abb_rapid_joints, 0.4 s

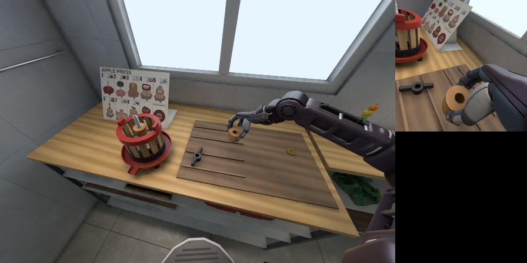R joints 83 66 -78 113 91 -55 32, 479 -159 170, -14 34 -93, 93 38 0, 40, tips 12 12 105, 20 65 105, 5 65 105, -8 35 48, -18 34 44. Torso joints 602. Base. Camera 132 -6 527, 71 -3 -70, -4 -100 0
MoveAbsJ [83.3,66.3,-77.6,113.4,91.1,-55.0,31.8], vmax, fine, tool0;
g_MoveTo 40.4;
Set_thumb [12.5,11.7,104.6];
Set_index [20.4,64.7,104.9];
Set_middle [5.1,64.6,105.2];
Set_ring [-8.4,35.0,47.6];
Set_little [-18.1,34.0,43.5];
Set_torso [602.4];
Set_base [0.0,0.0,0.0];

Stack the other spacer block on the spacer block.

MoveAbsJ [87.6,49.7,-76.8,111.5,83.9,-60.1,46.4], vmax, fine, tool0;
g_MoveTo 25.6;
Set_thumb [13.1,32.7,100.6];
Set_index [19.1,55.8,103.3];
Set_middle [4.5,53.3,102.4];
Set_ring [-8.4,35.1,47.2];
Set_little [-17.8,34.0,43.5];
